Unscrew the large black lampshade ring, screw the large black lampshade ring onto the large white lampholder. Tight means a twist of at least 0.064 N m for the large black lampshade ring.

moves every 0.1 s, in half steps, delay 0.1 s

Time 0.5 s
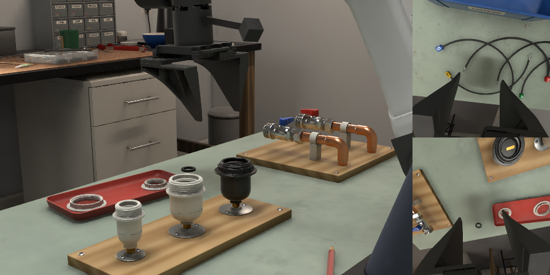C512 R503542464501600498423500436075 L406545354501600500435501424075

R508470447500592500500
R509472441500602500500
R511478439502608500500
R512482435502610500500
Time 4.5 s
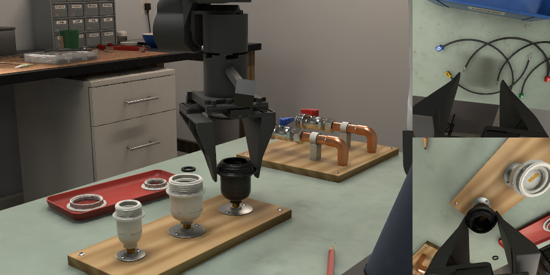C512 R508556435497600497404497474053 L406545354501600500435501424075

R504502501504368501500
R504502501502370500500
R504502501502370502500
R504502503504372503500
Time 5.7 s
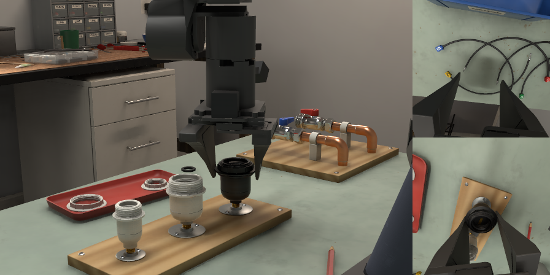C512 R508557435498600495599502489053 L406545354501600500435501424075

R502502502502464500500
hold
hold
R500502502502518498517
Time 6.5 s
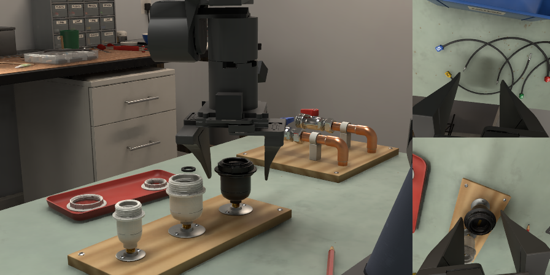C512 R509557436499600496596500474070 L406545354501600500435501424075

R496498497499628496500
R500500500499630496500
R500498502499630496500
R500498502499628496500
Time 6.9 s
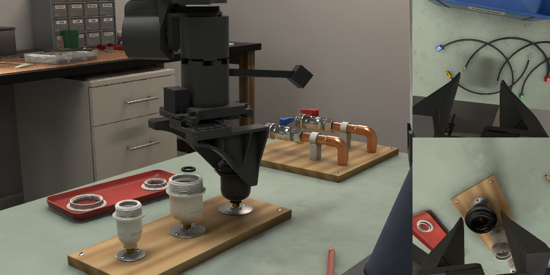C512 R508557435498600497541498409070 L406545354501600500435501424075

R498498502499630496500
R498500502498630498500
R498500502498628498500
R498500502497630495500
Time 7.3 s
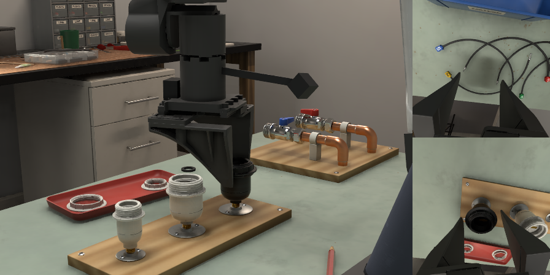C512 R508557435497600497455496411070 L406545354501600500435501424075

R498498500497630495500
R500496502499630496500
R498496502498630498500
R498498502498630498500
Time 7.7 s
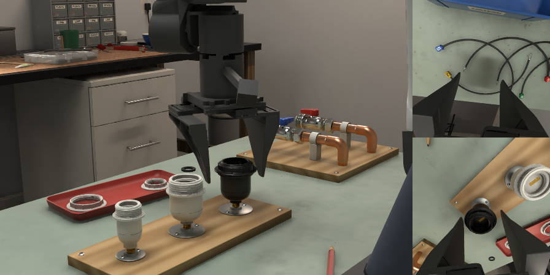C512 R508556435498600497405497469070 L406545354501600500435501424075

R502500500496630497500
R502498502496630497500
R500498502498620498480
R500500502498578498500
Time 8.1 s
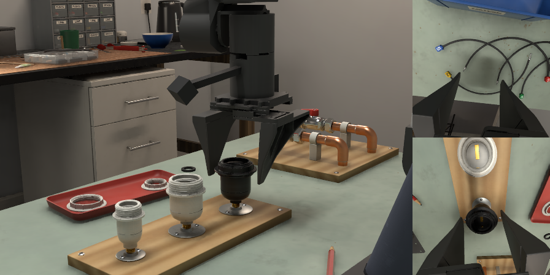C512 R507556435498600497423500564070 L406545354501600500435501424075

R502500502500536500500
hold
R502500502500494500500
R502500500502452500496
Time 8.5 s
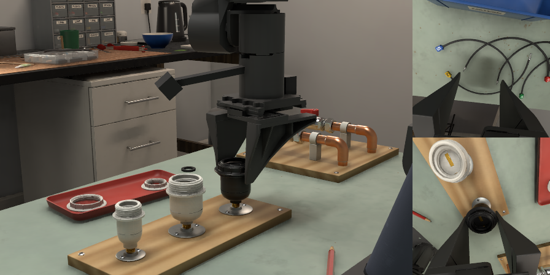C512 R507556436497600497441501581053 L406545354501600500435501424075

R500500498504404503500
R501500496504376503500
R503500496504370503500
R504500501504368503500
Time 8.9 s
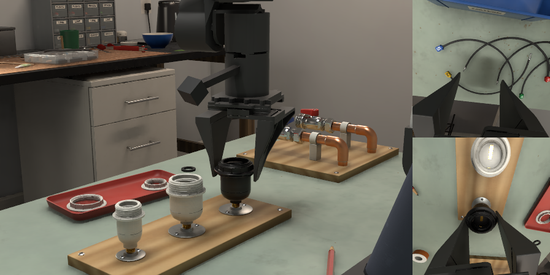C512 R507556435497600498404498529053 L406545354501600500435501424075

R504500501502370502500
R502500500502370502500
R502502502504368503500
R502502502504368503500
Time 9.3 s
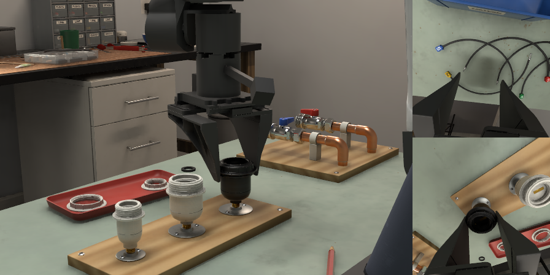C512 R508556435499600498419498441053 L406545354501600500435501424075

R504502503504370503500
R502502502504368503500
R504502503504368503500
R502502502504372503500
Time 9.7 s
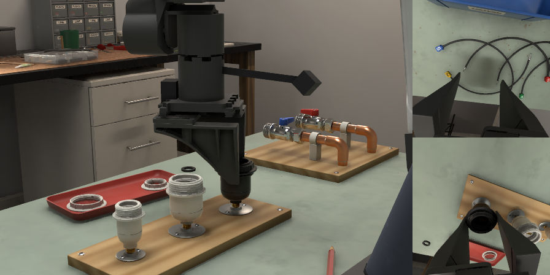C512 R508556435497600496494496400053 L406545354501600500435501424075

R501502504504370503500
R502502502504372503500
R499502504505370505500
R499500504503370505500
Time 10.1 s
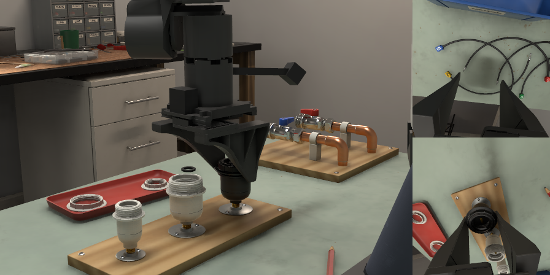C512 R508556435498600496573499432053 L406545354501600500435501424075

R499500504503374505500
R499500504503400505500
R498500502504430503500
R498500500502464502500
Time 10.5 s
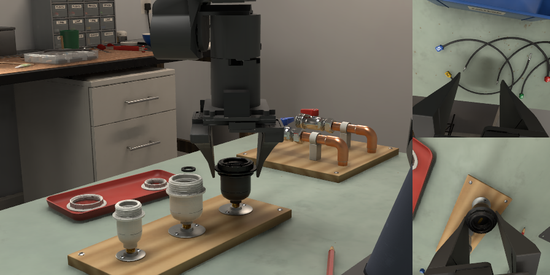C512 R508556435499600496600502502053 L406545354501600500435501424075

R498500500502486502500
hold
hold
R502502502500520500517
R502502502500542500500
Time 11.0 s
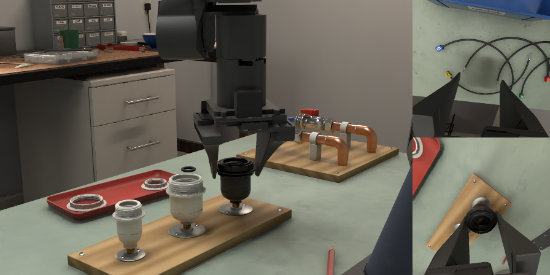C512 R508556435499600497599502512053 L406545354501600500435501424075

R502500502498580498500
R498498502498608498500
R496498499499626496500
R498500498499630496500
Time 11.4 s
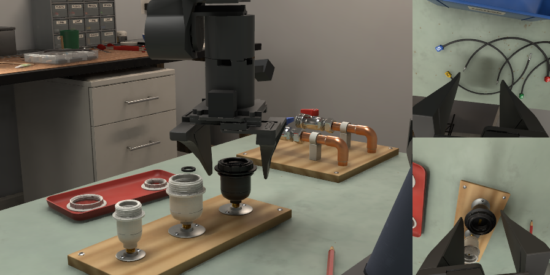C512 R509556436498600497593501464070 L406545354501600500435501424075

R498500500499630496500
R498500502499630496500
R498500502498628498500
R498498502498630498500
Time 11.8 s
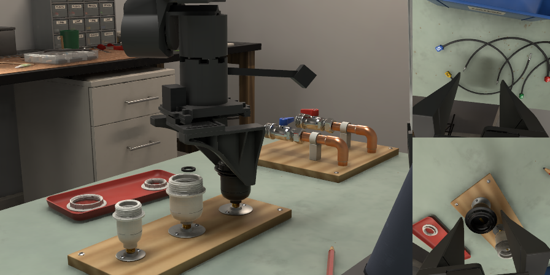C512 R508556435498600497530498405070 L406545354501600500435501424075

R500498502497632495500
R496498501497628495500
R498498502499628496500
R498498502498630498500
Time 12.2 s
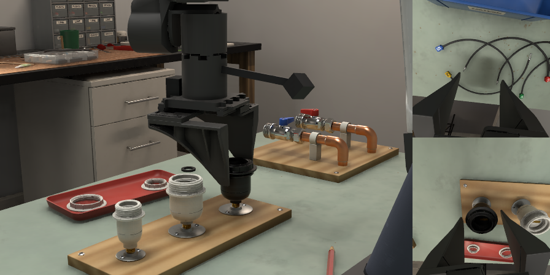C512 R508556435498600497445496417070 L406545354501600500435501424075

R502498500496630497500
R500498500496630497500
R498498500496632497500
R498498500496630497500
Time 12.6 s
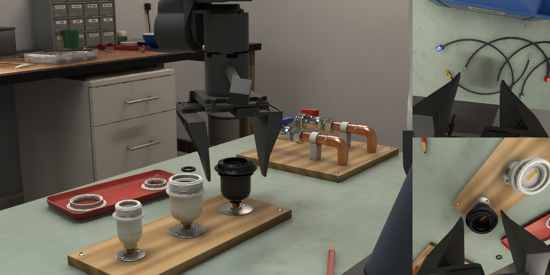C512 R508556435498600497400497491070 L406545354501600500435501424075

R500498502496630497500
R500498502498622498480
R500500502498580498500
R502500502498536500500
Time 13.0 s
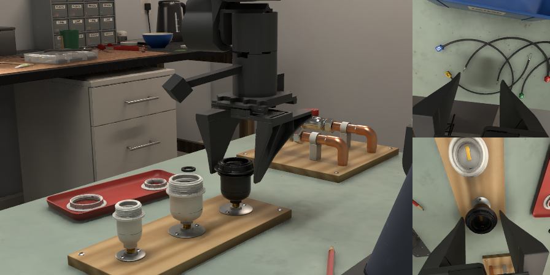C512 R507556435498600498429500571055 L406545354501600500435501424075

hold
R500500500502494500500
R500500498502450502496
R500500500504406503500
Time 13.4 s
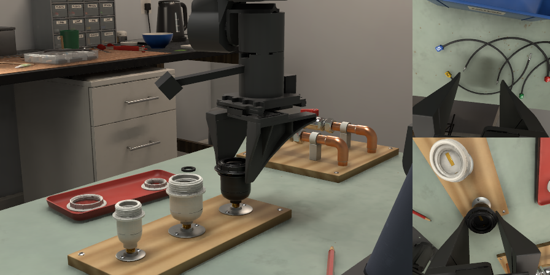C512 R507556435498600497439501580053 L406545354501600500435501424075

R501500496504376503500
R502500498504370503500
R502500498504366503500
R504500501504368503500
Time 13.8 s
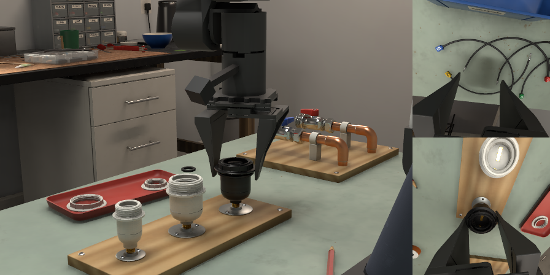C512 R507556435497600498402498519053 L406545354501600500435501424075

R502500500504370503500
R502500502504370503500
R502500502504370503500
R502500502504370503500
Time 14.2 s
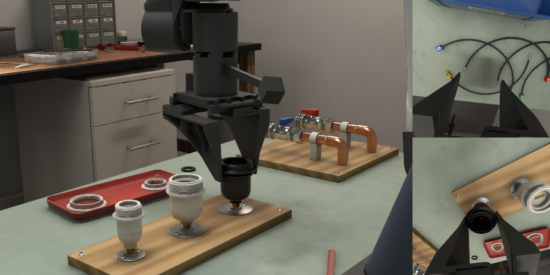C512 R508556435497600497425496434053 L406545354501600500435501424075

R502500502504370503500
R501500504504370503500
R503500505504370503500
R503500505506368503500
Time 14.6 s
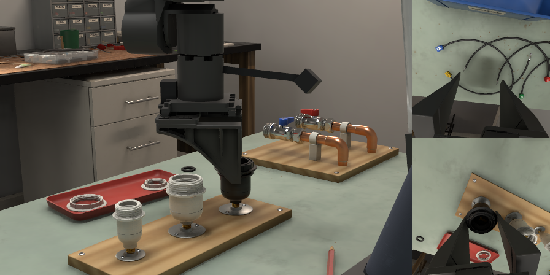C512 R508556435497600496504496400053 L406545354501600500435501424075

R501500504506372503500
R501500504506372503500
R501498504503370505500
R502498502503372505500
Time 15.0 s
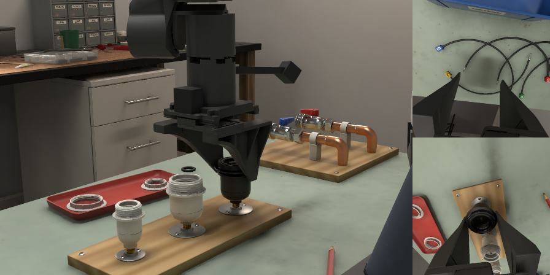C512 R508556435498600496580499440053 L406545354501600500435501424075

R499498504505402505500
R499498504506432503500
R500500500502464502500
hold
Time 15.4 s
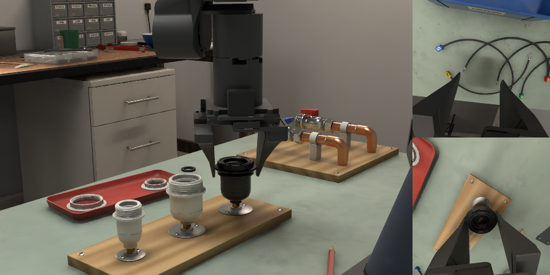C512 R508556435498600496600502502053 L406545354501600500435501424075

hold
hold
R500498500500518500517
R500500502500542498500
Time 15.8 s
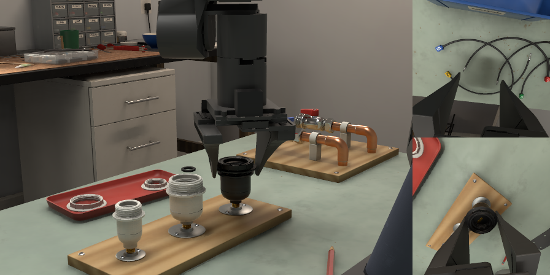C512 R508556435498600496599502512053 L406545354501600500435501424075

R501498504498582498500
R502498502498612498500
R500498500499628496500
R500498500499632496500
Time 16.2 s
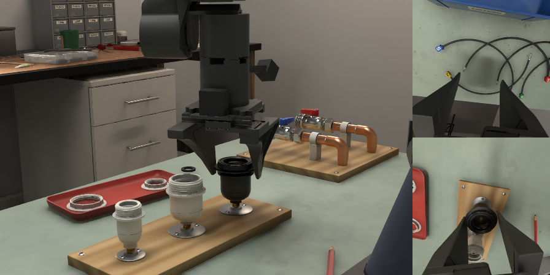C512 R508556435498600496589500455067 L406545354501600500435501424075

R500498502499632496500
R502498502499630496500
R500500502499630496500
R498500502497630495500
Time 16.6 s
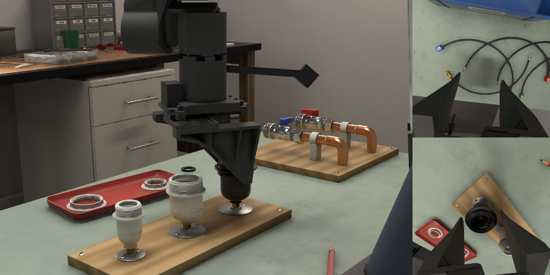C512 R508556435497600497520498402070 L406545354501600500435501424075

R498500500497630495500
R498498502497632495500
R498498500497630495500
R498498502497632495500
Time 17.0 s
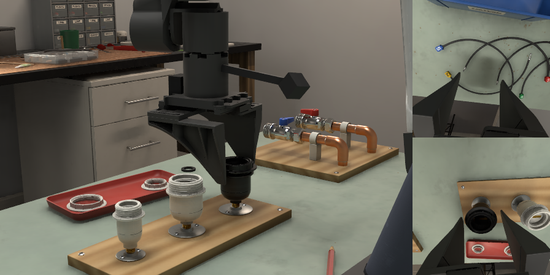C512 R508556435497600497436496423070 L406545354501600500435501424075

R500498500497628495500
R500496500498628498500
R500496500498630498500
R500498500496630497500
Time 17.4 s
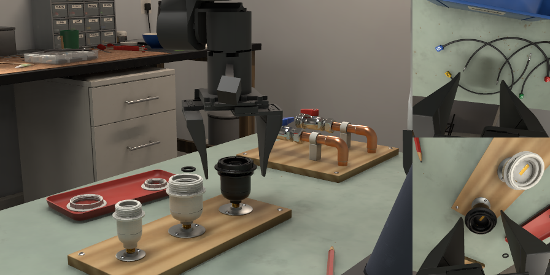C512 R507555435498600498400498502070 L406545354501600500435501424075

R500500502496630497500
R501500504496620497480
R501498504498580498500
R500498502500534498500
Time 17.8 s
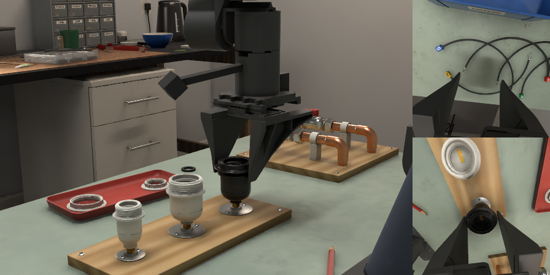C512 R507555435498600497435501576053 L406545354501600500435501424075

R502498502
R502498502502496502500
R500498502502452502496
R500500500504404503500
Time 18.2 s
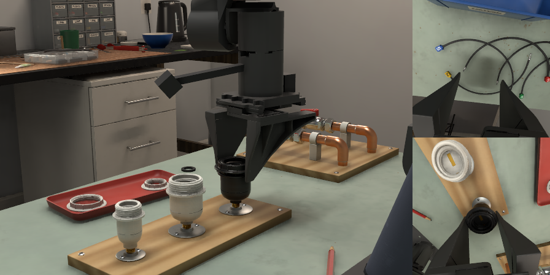C512 R507555436497600497437501578053 L406545354501600500435501424075

R502500498504376503500
R502500498503370505500
R504500501503372505500
R504500503504370503500
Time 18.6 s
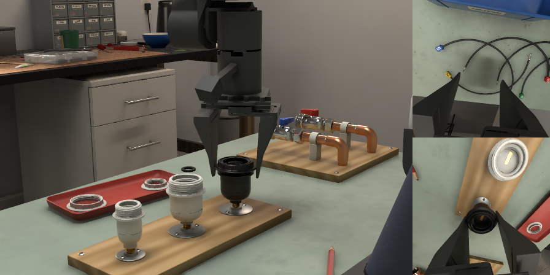C512 R507555435497600497400497507053 L406545354501600500435501424075

R504500503504368501500
R502500502504370503500
R501500504503368505500
R501500504506370503500
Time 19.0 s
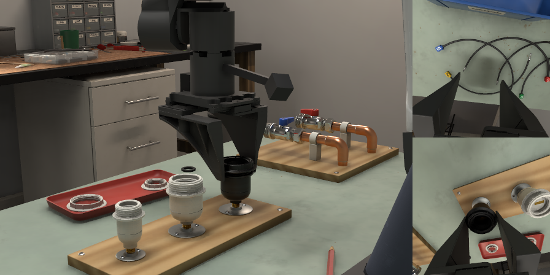C512 R508556435497600496433495426053 L406545354501600500435501424075

R501500504506372503500
R501500504504370503500
R501500504504370503500
R501502504505368505500
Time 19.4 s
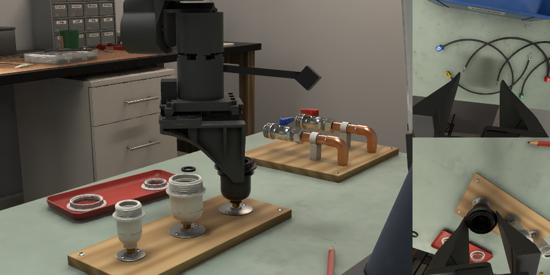C512 R508556435498600496515496401053 L406545354501600500435501424075

R501502504505370505500
R501500504503372505500
R499500504503370505500
R499500504505374505500
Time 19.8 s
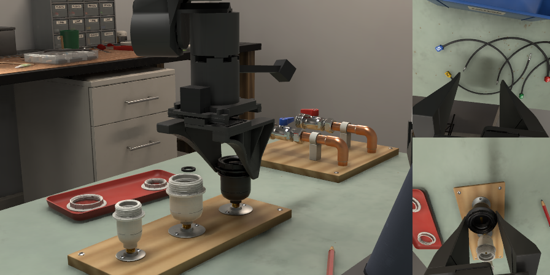C512 R508556435498600495587499450053 L406545354501600500435501424075

R499500504505402505500
R500500502504434503500
R500500500502462500500
hold
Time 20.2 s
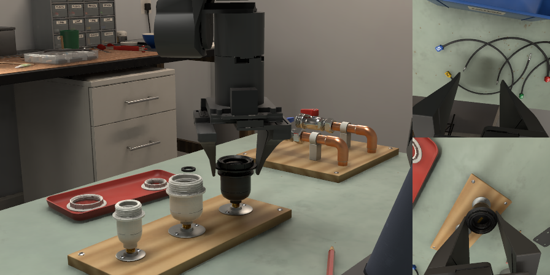C512 R508556436498600496600502509053 L406545354501600500435501424075

hold
R500500500500518500517
R500500500500542500500
R500500502500580498500
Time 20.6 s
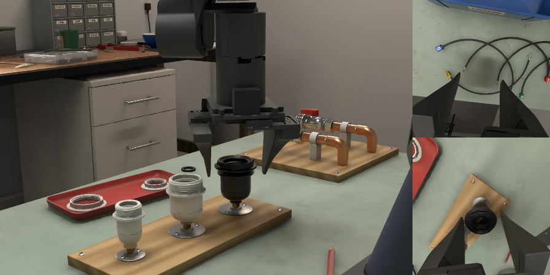C512 R508556435499600496600502504070 L406545354501600500435501424075

R496500499498608498500
R496500499498624498500
R496498499498628498500
R496498499498628498500
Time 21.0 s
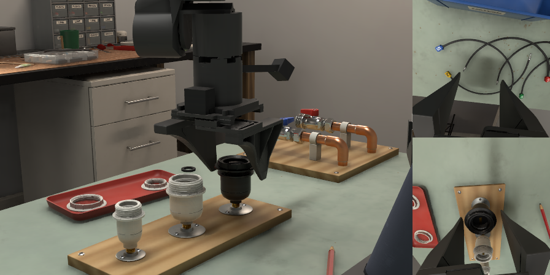C512 R509556435498600497583499444070 L406545354501600500435501424075

R496500501499632496500
R496500499499630496500
R496500499498628498500
R498498502498628498500
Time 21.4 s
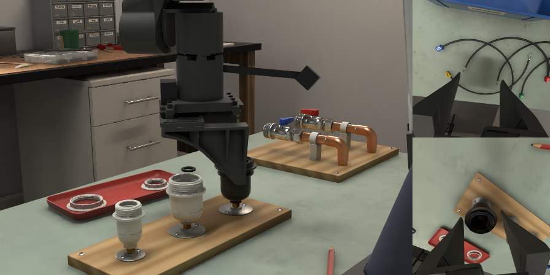C512 R508556435498600497498497400070 L406545354501600500435501424075

R500498502497630495500
R496498501496632497500
R496498501498632498500
R500498500497630495500
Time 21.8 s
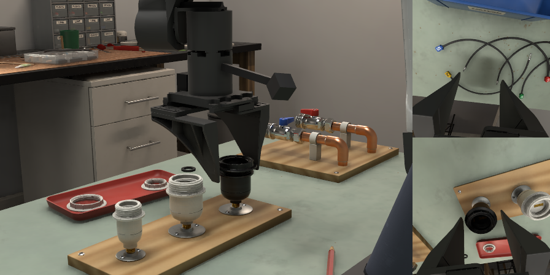C512 R508555435497600498421496439070 L406545354501600500435501424075

R498496500496630497500
R498498502498628498500
R500498502496632497500
R500500502496632497500
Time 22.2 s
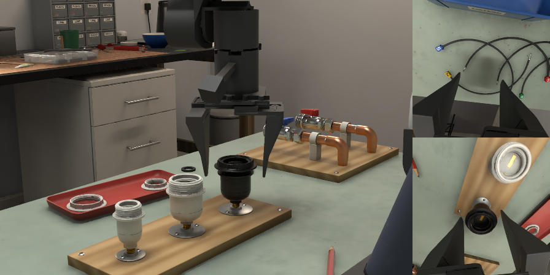C512 R507555435498600498403498524070 L406545354501600500435501424075

R500500502496620497480
R500500502498580498500
R502500502500534500500
hold
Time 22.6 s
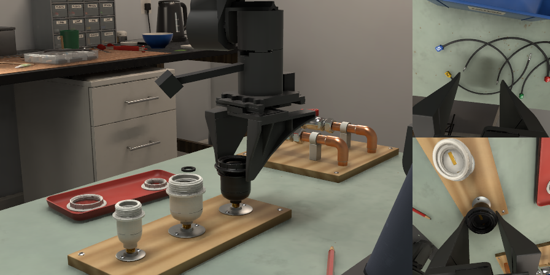C512 R507555435498600497440501580053 L406545354501600500435501424075

R500498500500494502500
R498498498502450502496
R498498498504404503500
R500498498504376503500
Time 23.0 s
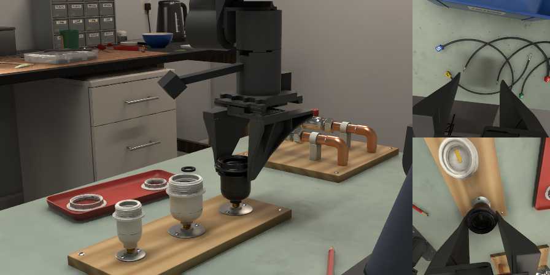C512 R507555436498600498426500567053 L406545354501600500435501424075

R500498498501370504500
R502498500501370504500
R502498500504368503500
R502498502504370503500
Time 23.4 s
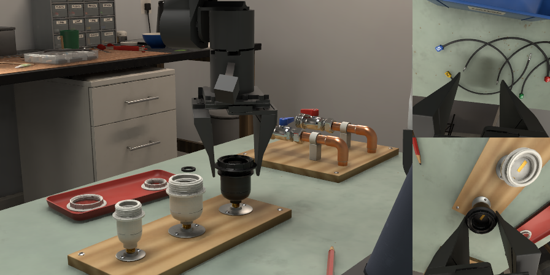C512 R507555435498600497401497484053 L406545354501600500435501424075

R502498502503370505500
R502500502503370505500
R504500503504368503500
R504498503504370501500
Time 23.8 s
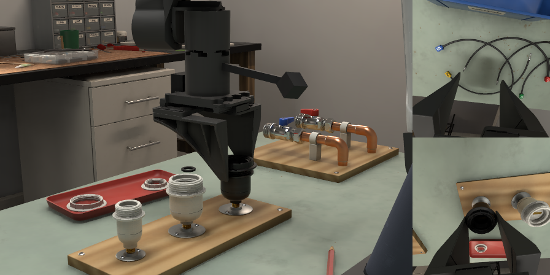C512 R508555435497600497450496413053 L406545354501600500435501424075

R504498503504368503500
R502500502504372503500
R504500503504370503500
R504500503504370503500
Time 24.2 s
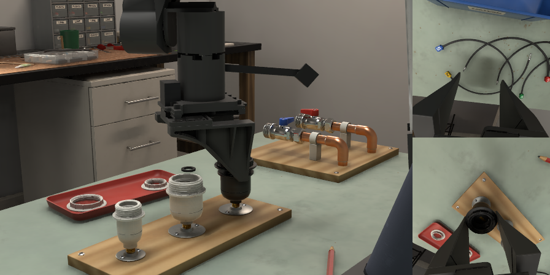C512 R508556435498600496537497407053 L406545354501600500435501424075

R502500502503370505500
R501500504503370505500
R501498504505374505500
R499498504506400503500
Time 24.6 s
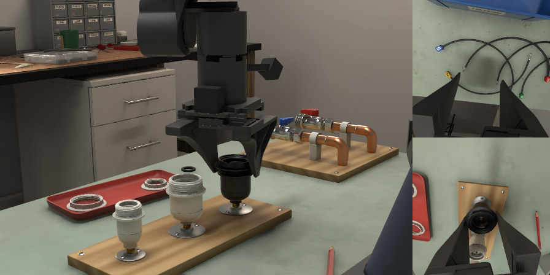C512 R508555435498600495595501470053 L406545354501600500435501424075

R499500504504432503500
R500500502502464502500
hold
hold
